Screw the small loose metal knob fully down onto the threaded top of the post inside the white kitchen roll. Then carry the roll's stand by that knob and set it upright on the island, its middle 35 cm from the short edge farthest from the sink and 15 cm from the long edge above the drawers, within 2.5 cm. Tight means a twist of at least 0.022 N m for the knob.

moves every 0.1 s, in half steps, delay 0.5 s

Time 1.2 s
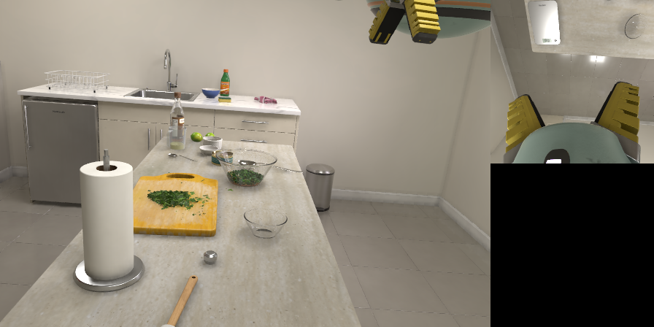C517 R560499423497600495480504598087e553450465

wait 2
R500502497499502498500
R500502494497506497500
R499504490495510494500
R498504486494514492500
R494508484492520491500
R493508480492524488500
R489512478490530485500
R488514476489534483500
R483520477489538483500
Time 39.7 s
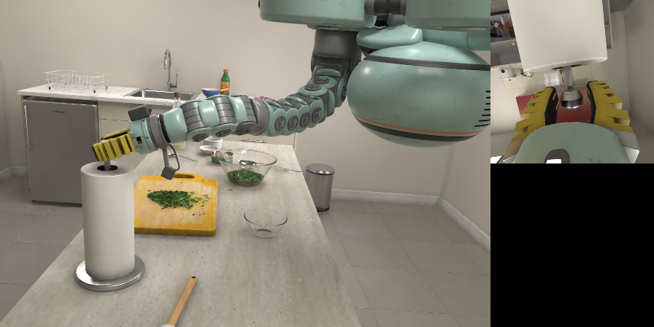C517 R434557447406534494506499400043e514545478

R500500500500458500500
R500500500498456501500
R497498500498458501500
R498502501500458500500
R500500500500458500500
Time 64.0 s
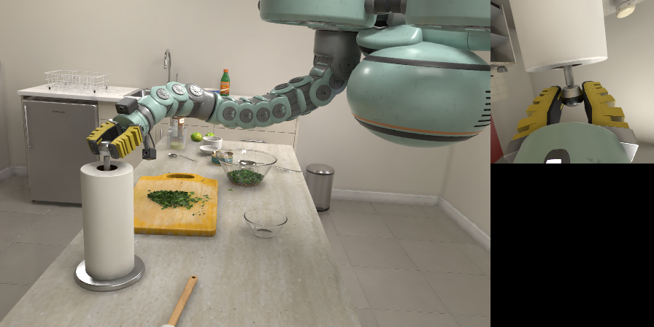C517 R435558447461534414591500459028e490550512

R499506498502544499500
R499506498502544499500
R499506498500542500500
R499506498500542500500
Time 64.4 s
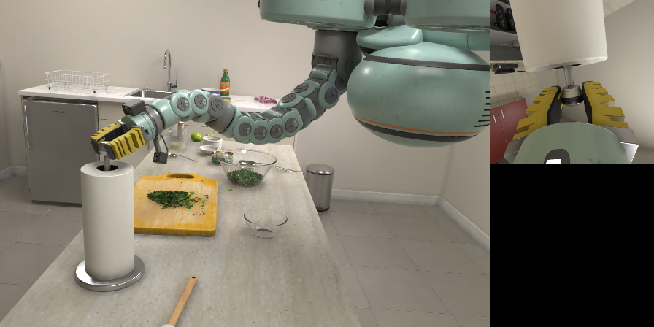C517 R435557447438534429575500434028e499556506

R499506498502544499500
R499506498502544499500
R500506500500542500500
R500508500500540500518
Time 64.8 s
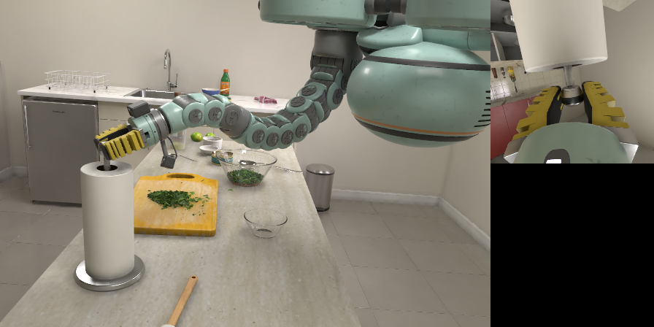C517 R435557447420534451553500415028e506557497

R502506499503528500500
hold
R501506502500504500500
hold
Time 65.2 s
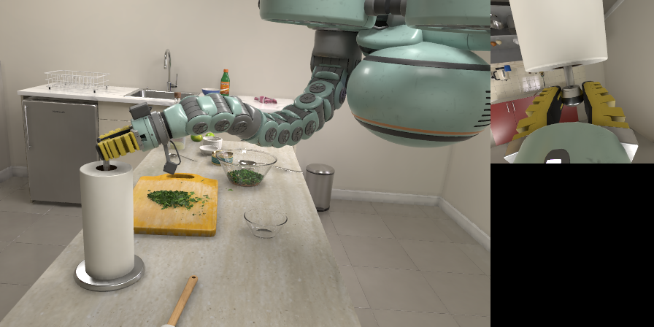C517 R434557447409534476525500403028e511552486

hold
R500500500
R500502500500488497500
R497502500499472498500
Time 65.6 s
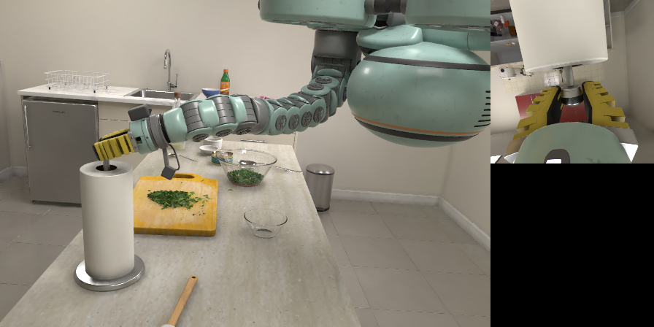C517 R434557447406534494506500400028e515544478

R496502501500462500500
R499500498501458502500
R500500497500456500500
R500502500500456500500
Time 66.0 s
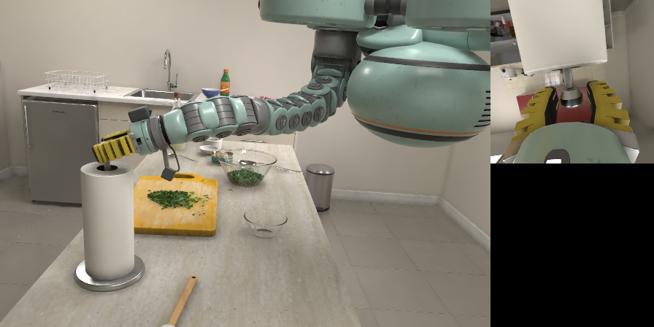C517 R434558447406534495506500400043e514544477

R498502501500458500500
R498500501498458501500
R500498500497458500500
R500500500499456498500
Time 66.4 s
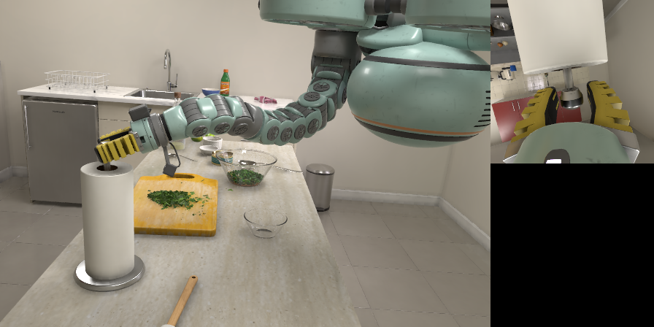C517 R434558447410534474528500404043e511552487

R500498500499456498500
R498498501500458500500
R500498500500458500500
R499500498500456500500
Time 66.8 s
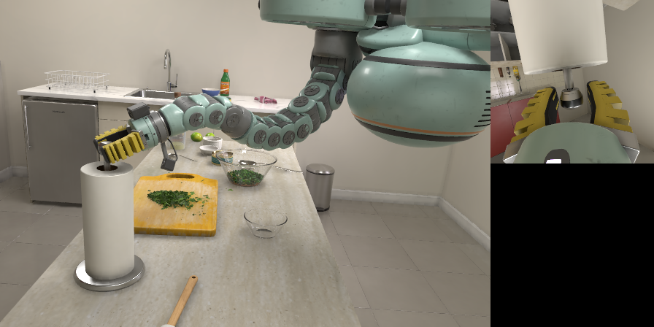C517 R434558447421534448555501417043e505557498

R500498500499458498500
R501500502500460500500
R501500502500468500500
hold
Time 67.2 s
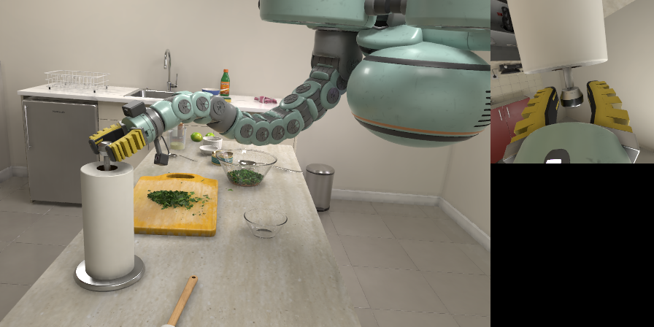C517 R434558447440534428577500436043e498556506

hold
hold
R500500500500500500460
R500500500500500500460
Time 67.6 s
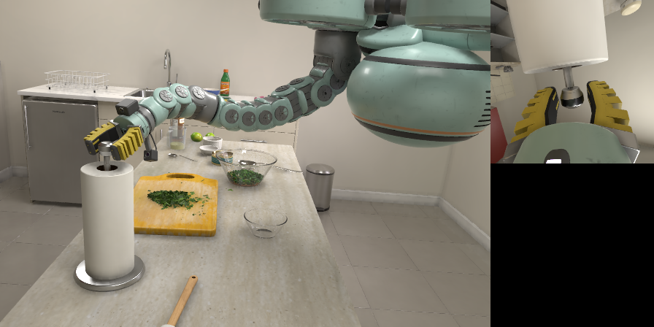C517 R434558447463534414592500461043e489549512

R500500500500500500460
hold
hold
R500500500500500500463
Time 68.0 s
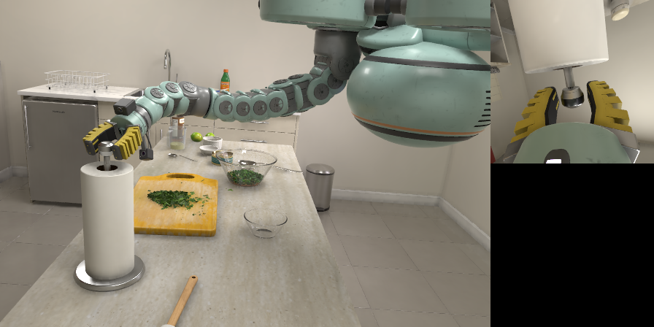C517 R434558447469534411595500467043e486545514

hold
hold
R499502498500506500500
R499502498501520502500
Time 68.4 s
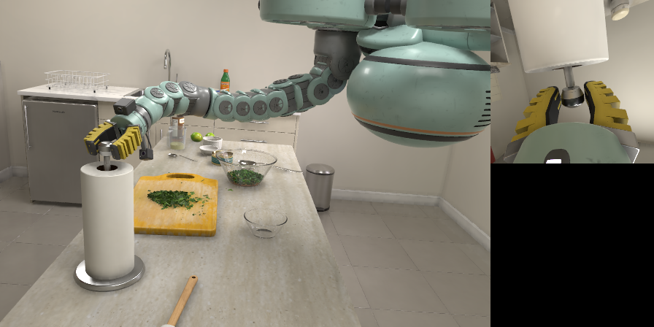C517 R434558447469534411595500468033e486545514

R499504498501534502500
R499504498500540500500
R499504498500542500500
R497504500500542500500
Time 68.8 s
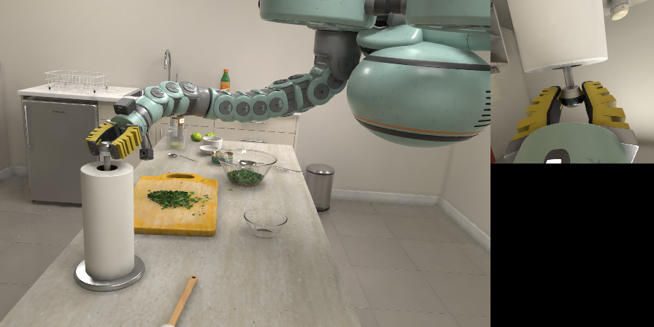C517 R435558447469534411595500467029e486545514

R499506498500544500500
R499506498502544499500
R499506498503542500500
R499506498503542500500
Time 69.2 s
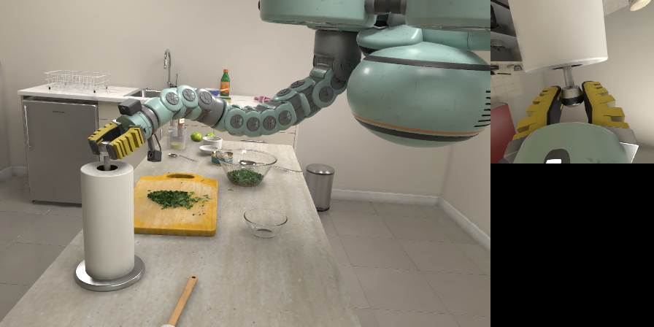C517 R435558447450534420585500447028e493553510

R499506498502542499500
R499506498500544500500
R499506498501544502500
R499506498503544500500
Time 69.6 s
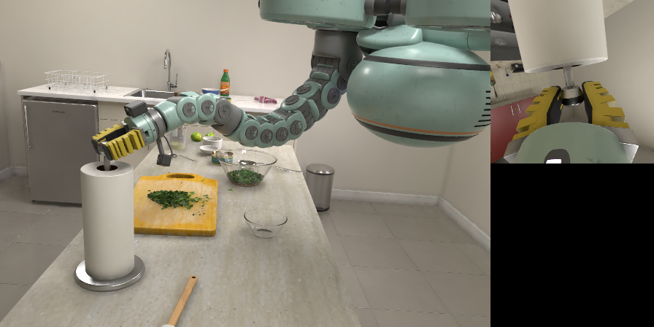C517 R434558447429534438565500424028e501557503

R500506500502542499500
R501508502502542499500
R503506500502538499517
R503506497500524500500
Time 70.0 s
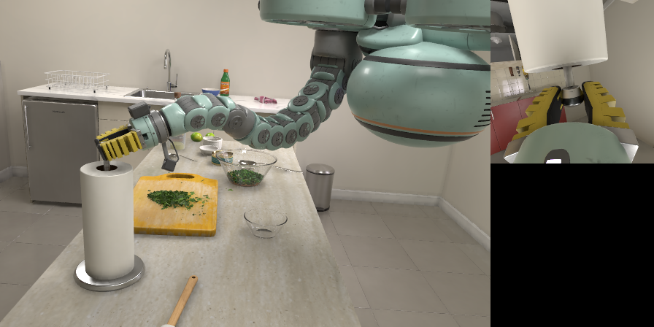C517 R434557447414534461541500409028e508556494

hold
hold
hold
hold
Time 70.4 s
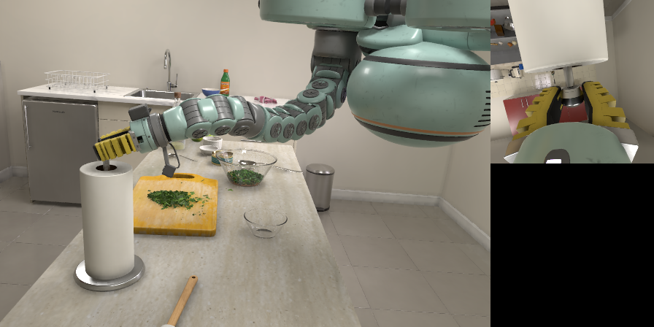C517 R434557447407534488513500401029e513549482

R498500501502498499500
R498502501502486499500
R498500501500474500500
R501502502500464500500
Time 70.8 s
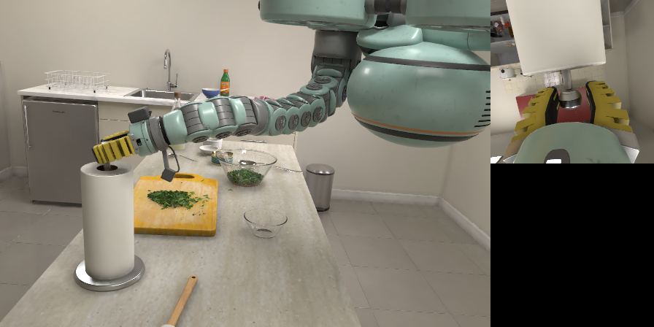C517 R434558447406534494506499400044e514544478

R500500500500460500500
R498500501500458500500
R499500498500458500500
R500504500500456500500
